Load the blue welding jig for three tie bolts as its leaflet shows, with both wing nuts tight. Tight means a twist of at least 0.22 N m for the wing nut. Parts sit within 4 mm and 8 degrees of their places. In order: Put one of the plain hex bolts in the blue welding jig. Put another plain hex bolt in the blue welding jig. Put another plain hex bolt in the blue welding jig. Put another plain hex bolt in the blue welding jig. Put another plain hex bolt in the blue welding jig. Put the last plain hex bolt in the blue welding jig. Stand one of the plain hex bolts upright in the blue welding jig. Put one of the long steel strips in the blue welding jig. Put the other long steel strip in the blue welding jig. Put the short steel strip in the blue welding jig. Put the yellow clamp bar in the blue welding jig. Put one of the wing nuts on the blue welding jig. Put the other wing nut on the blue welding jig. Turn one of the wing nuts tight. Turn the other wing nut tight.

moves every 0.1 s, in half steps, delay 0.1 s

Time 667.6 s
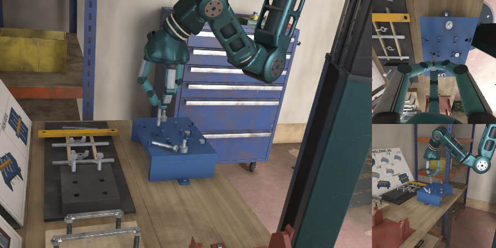C523 R494571448499600500598501481007t500487651i509505651m489506651e555549481

hold
R501510502
R500520500
R500520500
R500516500
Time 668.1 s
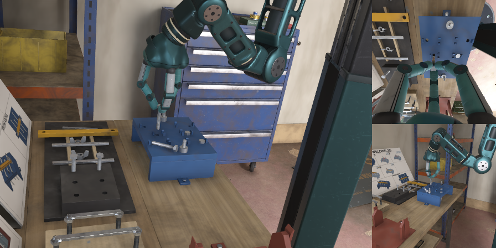C523 R494574448499600500598501481007t500487651i509505651m489506651e555549481

R500514500
R500512500
R500510500
R500508500
R500508500
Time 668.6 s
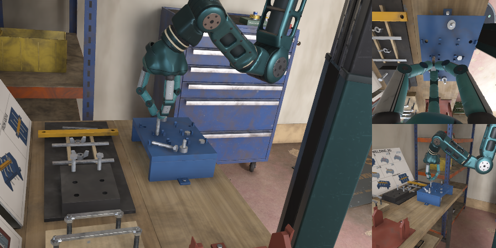C523 R494577448500600500598500481007t500487651i509505651m489506651e557549483

R500508500
hold
hold
hold
R500508500
R500518500
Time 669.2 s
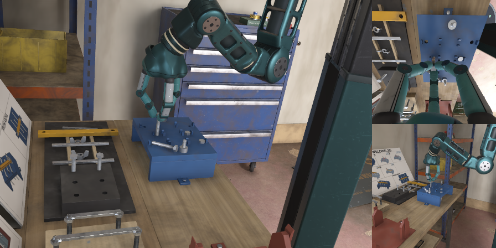C523 R494578448499600500598501481007t500487651i509505651m489506651e557550483

R500528500t500515492i482489488m518488488
R500530500i482489488m518488488
R500528500i482489488m518488488
R501522502t500511494i486491491m513491491
R501512502t500504498i495497497m505497497
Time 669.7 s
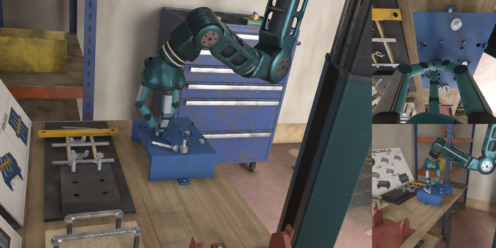C523 R494586448500600500598500481007t500487651i509505651m489506651e559550485

R500504500t500499500i501500500m499500500
Rt500498500
Rt500499500i502501500m499501500
Rt500498499i503501500m499501499
Rt500497500i504502501m498501500
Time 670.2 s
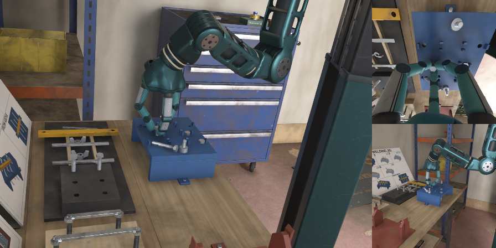C523 R494587448499600500598501481011t500485652i510506651m487508652e560550485

Ri504503501m498501500
R500498500500502500500t500499500i505503501
R500488500500504500500t500501500i505503502
R497474497500508500500i505503502
R484462479499516498500t500500501i503502501
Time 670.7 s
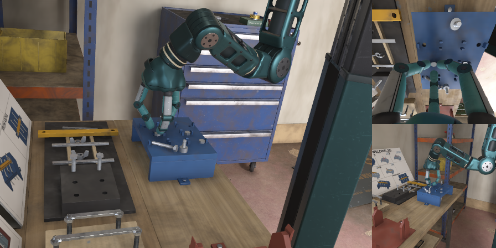C523 R494585448499600500598501479017t500483651i515508652m485509652e559550485

R466462458499524498500t500498501m499501501
R448476437502528499500
R436492421502530499500t500498500
R432500413500528500500t500499500m499501500
R433502415500528500500
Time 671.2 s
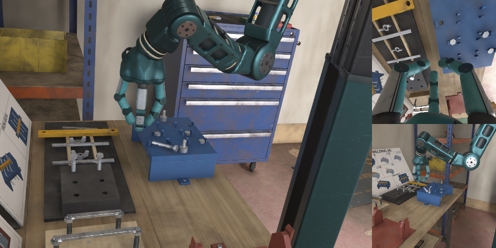C523 R482579433501600500590499457021t500481652i517510652m484509652e545545470

R439504424500526500500
R445508431498522501500
R463516455498514501500
R482518476498508501500
R493512492498504501500
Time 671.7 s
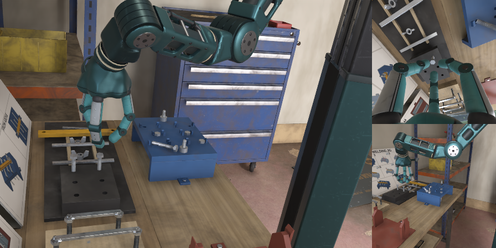C523 R468582416501600500580499440022t500481652i517510652m483510652e529532452

R499504498
hold
hold
R500508500
R500516500
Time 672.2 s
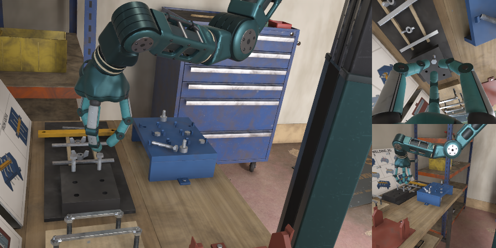C523 R468583415500600499580500439022t500481652i517510652m483510652e528531451

R502522499
R502522499501502502500
R500520500
R500516500500500500500
R500512500
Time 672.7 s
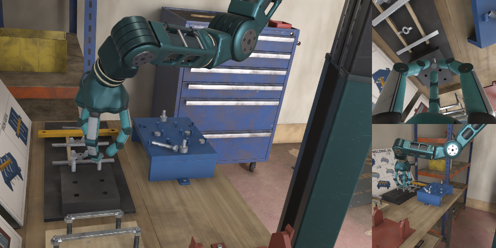C523 R468588415500600500579500439022t500481652i517510652m483510652e528531451

R500510500
hold
R500502500
Rt500502500i498499500m502499500
Rt500504500i496498500m504498500
Rt500504500
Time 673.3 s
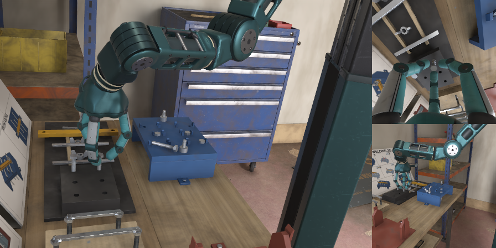C523 R468590415500600500579500439021t500481652i517510652m483510652e528531451

Rt500504500i496498500m504498500
Rt500502499i498499499m503498499
Rt500509495i488493493m512493493
Rt500501499i498499499m502499499
Rt500508497i490494495m510494495
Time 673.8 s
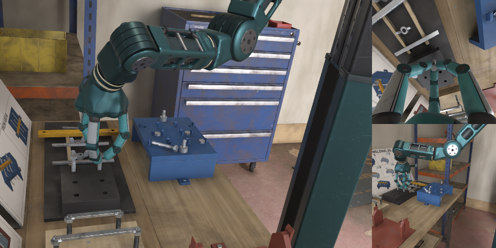C523 R468590415500600500579500439009t500487651i511507651m489506651e528531451

Rt500516492i480488487m520488487
Rt500523487i472484479m528484478
R501498502t500521488i474485481m526485480
R501488502500498500500t500519489i476486483m524486482
R500474500500496500500t500517490i478487485m523487484
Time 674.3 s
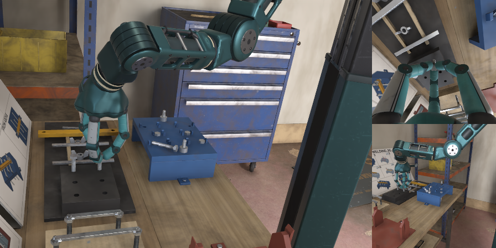C523 R468590415500600500579500439006t500488651i510506651m490506651e528531451

R500452500500494500500t500516491i479488486m521488485
R503434503500490500500i480488486m520488486
R509426511500488500500t500515492i480489487
R518432521502486499500i481489487m519489487
R536446541502484499500t500514492
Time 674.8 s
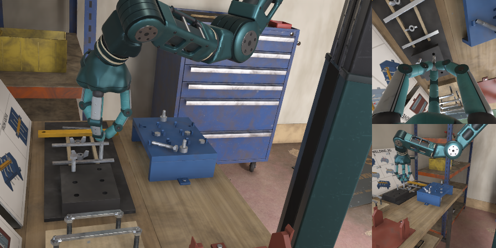C523 R469576416499600500584500445007t500488651i510506651m490506651e529532452

R553464560500482500500i482489488m518489488
R563482575500482500500
R568496581502484499500
R568504581502486499500
R570504580502486499500
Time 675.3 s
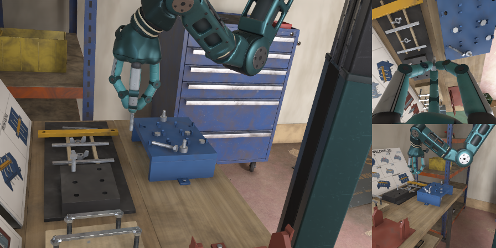C523 R483567431499600500591501459007t500488651i510506651m490506651e540542465

R568504578502484499500
R568504578502484499500
R568502581502486499500
R567502580502486499500
R562504571502486499500
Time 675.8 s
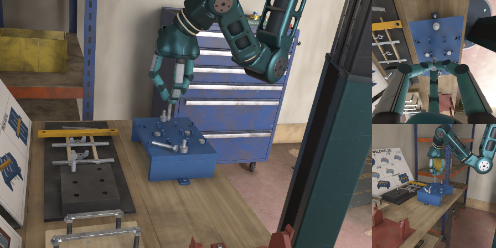C523 R502568453499600500596501472007t500488651i510506651m490506651e558550484

R551506559502488499500
R533512538
R516516518499498498500
R504512505499498498500
Ri483490489m517490489
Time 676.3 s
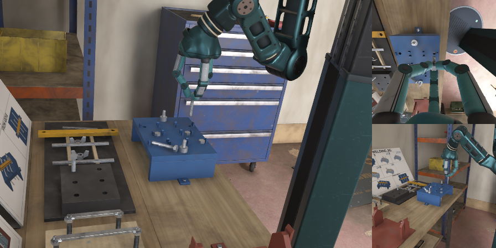C523 R513570466500600500598500480007t500488651i510506651m490506651e574550496

hold
hold
R502510499
R502518499
R500520500
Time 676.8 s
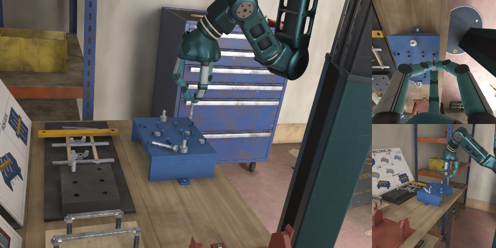C523 R513572466500600500598500481007t500488651i510506651m490506651e575550497

R499518498
R500514500
R500512500
R500510500
R500508500
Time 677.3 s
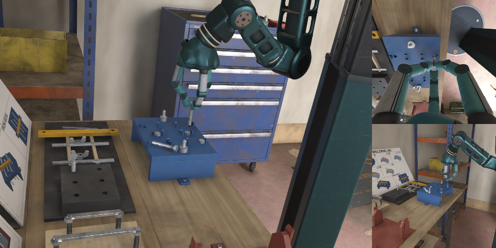C523 R513577466500600500598500481007t500488651i510506651m490506651e577549499

R500506500
R500506500
R500504500
hold
hold
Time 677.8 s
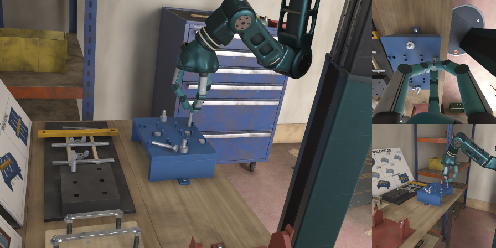C523 R513578466500600500598500481007t500488651i510506651m490506651e577549499

R500510500
R500520500
R500526500
R500530500
R500528500
R501522502t500511494i487492492m513492492
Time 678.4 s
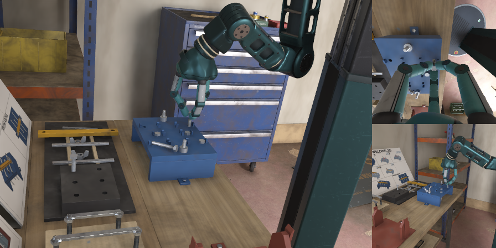C523 R513584466500600500598500481007t500488651i510506651m490506651e579548501

R501512502t500504499i495497498m505497498
R500504500t500499500i501500500m499500500
Rt500499500i501501500
Rt500499499i502501500m499501499
Rt500498499i503501500m499501499
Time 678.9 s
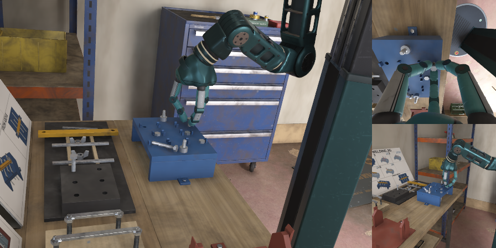C523 R513586466500600500598500481010t500486652i511506651m488507652e580548501

Rt500497499i504502500m497501499
Ri504503501m498501500
R500498500t500499500i504502501
R500486500501498502500i504502501
R495472497501496502500t500499501i502501501m499501501
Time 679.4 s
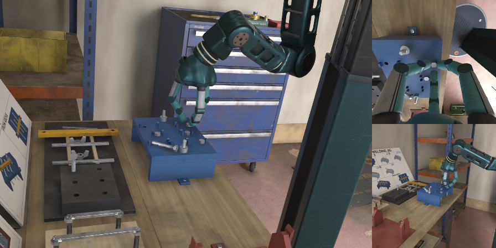C523 R513586466500600500598500481017t500483651i514508651m486508651e580548501

R480464480500490500500t500498501m498501501
R460462460500486500500
R439476442500484500500i500500501
R426492427500484500500
R422500422500486500500m499501500
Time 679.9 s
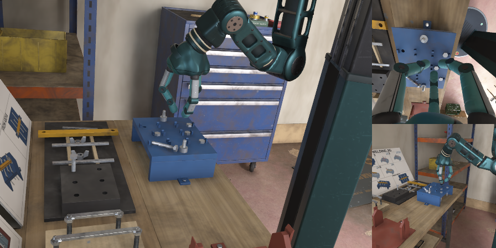C523 R505579458499600500600501490021t500481652i517510652m484509652e570550493

R422500422500486500500
R423500424500484500500t500499500
R420500424498484501500
R420500424498484501500
R420500424498484501500
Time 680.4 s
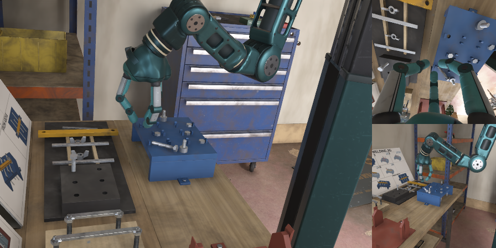C523 R484579438500600501600500505022t500480652i517510653m483510652e548547476

R422500422498484501500
R423502424498484501500
R427504428498486501500
R435508437498488501500
R456516456497492503500
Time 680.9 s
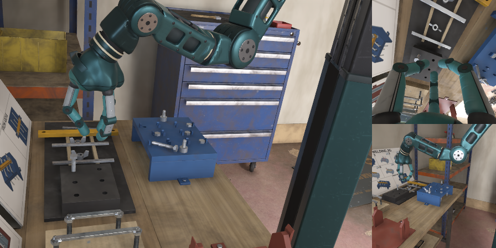C523 R463579417501600501598499519022t500480652i517510653m483510652e529536461

R477520477497496503500
R493514492498498501500
hold
hold
hold
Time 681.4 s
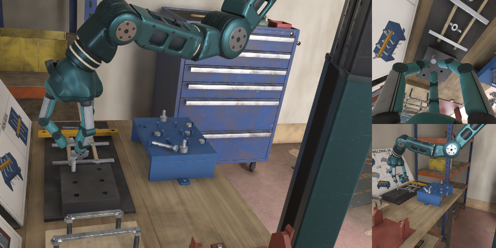C523 R456582411500600501597500524022t500480652i517510653m483510652e524531456

R498510501t500499500
R498518501t500503499i495497498m504498498
R500522500t500501501i501500500m500500501
R500522500t500502499i497498498m503498499
R500518500498498501500t500499501i502501501m499501501
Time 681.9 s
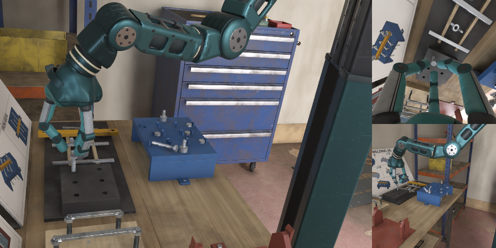C523 R456585411500600500597500523018t500482652i514508652m485509651e524532457

R500516500i502501501
R500514500500500500500
R500510500
hold
R500502500
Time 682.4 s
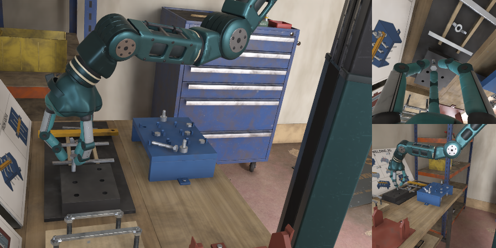C523 R456590411500600500597500524021t500481653i516509653m484509652e524532457

Rt500503500i497499500m502499500
Rt500506500i496497500m504498500
Ri495497500
Rt500502500i498499500
Rt500506497i492495496m508495496
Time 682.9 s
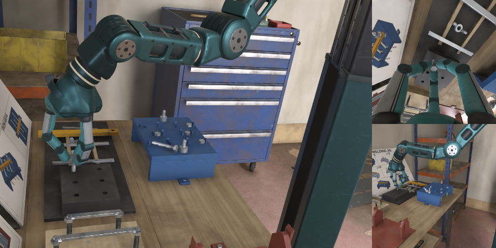C523 R456590411500600500597500524012t500486653i513507653m487508652e524532457

Rt500512494i486492491m514492492
R500498500t500514493i483490490m516491490
R500488500500502500500
R500474500500504500500m516491491
R500452500500508500500t500512494
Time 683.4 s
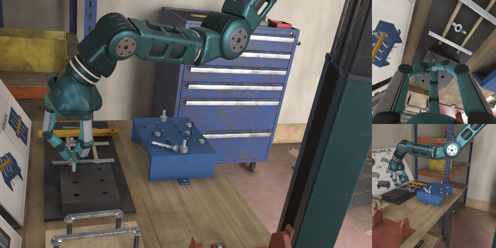C523 R456588411500600500597500523007t500488652i510506652m489506651e524532457

R501434502500510500500i485492491m515492491
R506428510500514500500
R514432522500516500500t500510495i487492492m513492492
R528446542502518499500i487493492
R542462564502518499500i488493493m512493493
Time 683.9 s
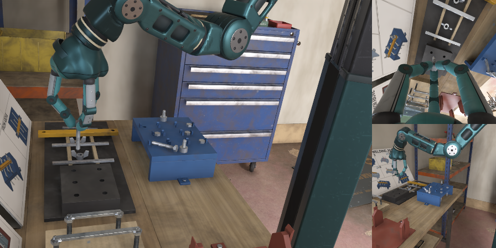C523 R458571414499600499599501511007t500488652i510506652m489506652e525532456

R550480579502518499500t500509495
R554496586502518499500
R556504589502518499500
R556504589502516499500
R555504587502516499500t500510495
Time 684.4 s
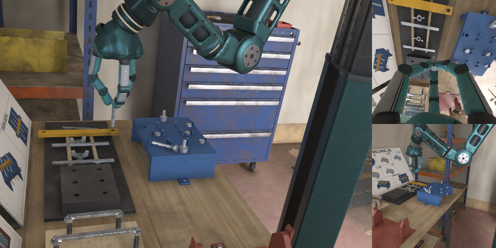C523 R472568436499600499600501495007t500488652i510506652m489506652e536542468

R554504586502516499500
R550506579502516499500i487493492m513492492
R541508565502512499500
R526512541502508499500
R511516519
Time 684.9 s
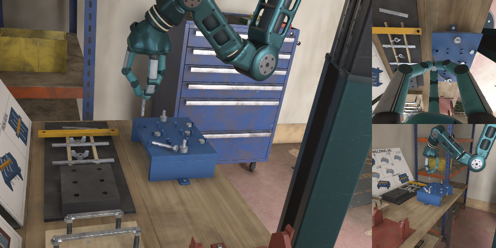C523 R485569455499600500598501482007t500488652i510506652m489506652e549548480

R502512506
R501506502
hold
hold
R500508500
R500518500
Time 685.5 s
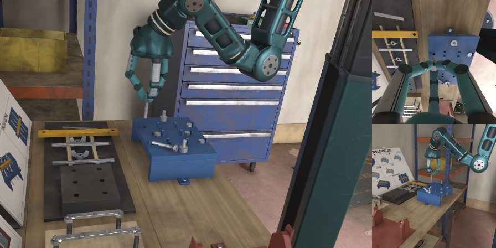C523 R486571457499600500598501481007t500488652i510506652m489506652e552549482

R500520500
R500518500
R500514500
R500510500
R500510500
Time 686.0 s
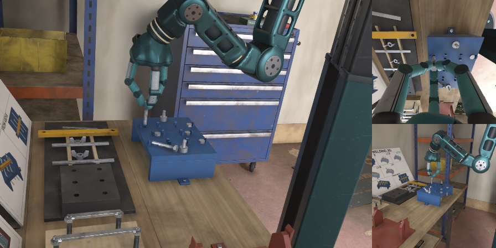C523 R486576457500600500598501481007t500488652i510506652m489506652e554549483

R500510500
R500508500
R500506500
hold
hold
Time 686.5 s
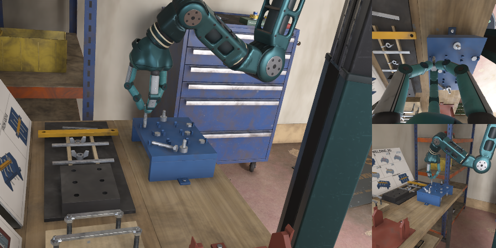C523 R486578457500600500598501481007t500488652i510506652m489506652e555549484

hold
R500508500
R500518500
R500528500
R500532500
R500528500
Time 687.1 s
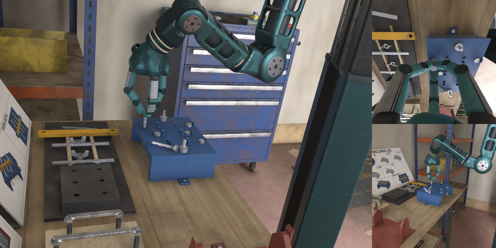C523 R486582457500600500598500481007t500488652i510506652m489506652e556550484

R500522500t500508496i490494494m510494494
R500512500t500503499i497498498m503498498
R500504500t500499500i501500500m499500500
Rt500498500
Rt500497500i501501500m499501500
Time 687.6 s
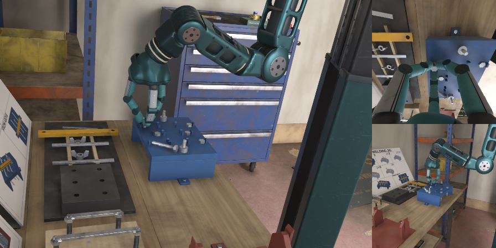C523 R486586457499600500598501481009t500488652i512507652m488507652e558550485

Rt500497500i502501499m498501499
Rt500495501i503502500m497502500
Ri503502500
hold
Rt500498500i502501500
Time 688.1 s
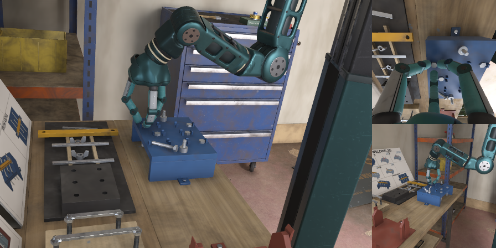C523 R486587457499600500598501481018t500483652i515509652m485509652e558550485

R500498500m499501500
R500488500499500498500
R497474497496500498500
R481466482493498498500t500503499i496498498m505497498
R463464463492498497500t500500501i500500501m500500501
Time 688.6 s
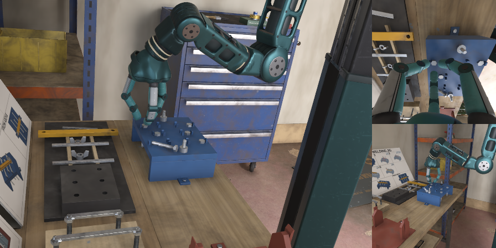C523 R486584457500600499598500481021t500481652i517510652m484509652e557550485

R444480445490498495500t500502499i496498499m503498499
R431500430488498495500t500499501i501501501m498501501
R426508424488498495500
R427508426489498496500
R431508430490498498500
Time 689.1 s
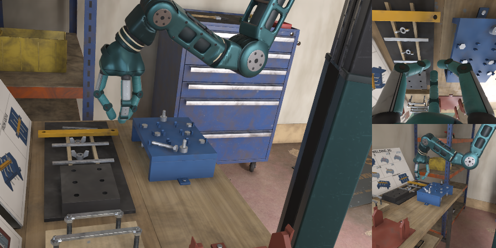C523 R471580441505599489598494483019t500482652i515509652m485509652e539545475

R440510438490498498500
R459514459492500499500
R477518477
R492512491
R499504498498500501500
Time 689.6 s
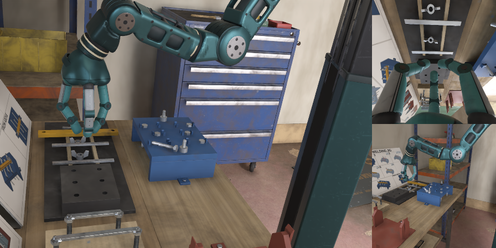C523 R457584428507598483598490484020t500481653i516509652m484509652e527538468

hold
hold
R511494501501502502500
R524488503503506500500
R546478505506510500500
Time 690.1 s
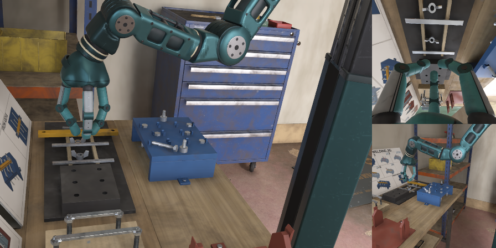C523 R458584427506598482598491484020t500481653i516509652m484509652e528538468

R568468505508516501500
R586468504511520501500
R596474506513522502500
R600484508514522501500
R602490507513522499500
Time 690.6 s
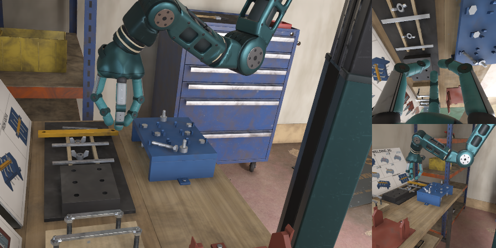C523 R476577429502599489595495468020t500481653i516509652m484509652e539543468

R595494505511520501500
R583498504511518501500
R561500503509514498500
R537500502506508498500
R517500501
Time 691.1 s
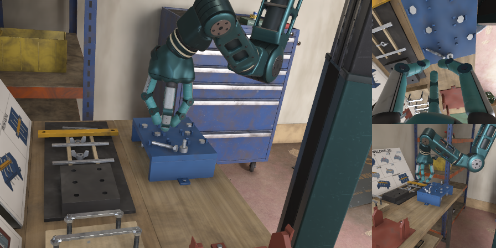C523 R499575430499600499588500452020t500481653i516509652m484509652e551546470

hold
hold
R500500500500500500500
Rt500499500
Rt500490503i509505503m491505503
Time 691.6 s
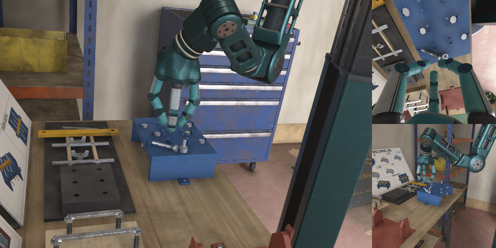C523 R502575431500600500587500451020t500481653i516509652m484509652e551547470

Rt500469506i527516506m473516506
Rt500452503i544526503m456526503
Rt500450497i546527497m454527497
Rt500467495i532519494m468519494
Rt500482495
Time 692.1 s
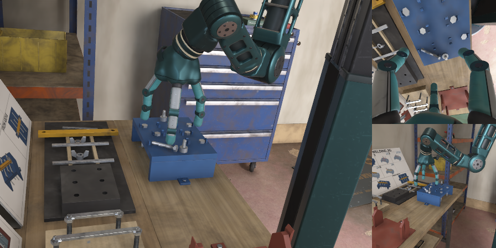C523 R502575431500600500587500451129t500426656i563536656m437536656e551547470

Rt500492498
Rt500496499
hold
R500500500500502500500t500506500i498499500m502499500
R500506503500506500500t500511500i493496500m507496500
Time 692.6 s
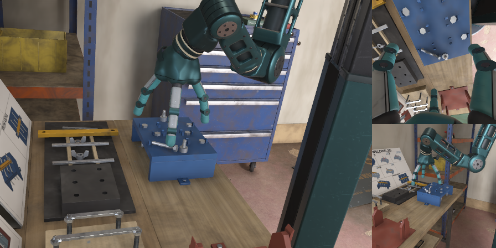C523 R502575431500600500587500451147t500414653i573542653m427542653e551547470

R498514507500512500500t500512500i490494500m510494500
R496522511500520500500t500510500i490495500m509495500
R496526514500524500500t500507500i491495500m509495500
R498524513500522500500t500505500i491495500m509495500
R499518508500516500500t500505500i491495500m509495500
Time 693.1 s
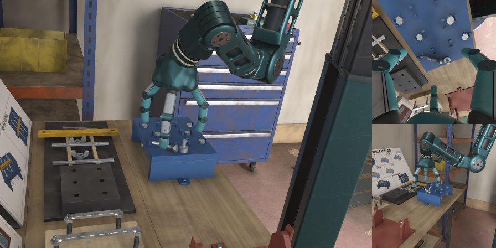C523 R501580433500600500578500438120t500431653i559534653m441534653e551547471

R498508504500508500500t500506500i491495500m509495500
R498502501t500507500i490494500m510495500
Rt500508500i490494500m510494500
Rt500508500i490494500m510494500
Rt500508500i490494495m510494496
